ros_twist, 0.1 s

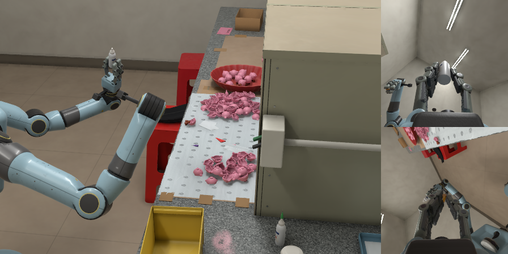R 561 -331 1012, 40 78 -47, -61 -16 -78, 5. L 649 50 1040, -11 -39 91, -40 86 32, 26. Camera -256 -1681 1809, 52 71 -48, 80 -60 -1

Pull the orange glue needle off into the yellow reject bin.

right_twist: {linear: {x: -0.059, y: -0.191, z: -0.054}, angular: {x: -0.71, y: -0.11, z: -0.04}}
right_gripper: {position: 0.006}
left_twist: {linear: {x: 0.000, y: 0.000, z: 0.000}, angular: {x: 0.00, y: 0.00, z: 0.00}}
left_gripper: {position: 0.000}
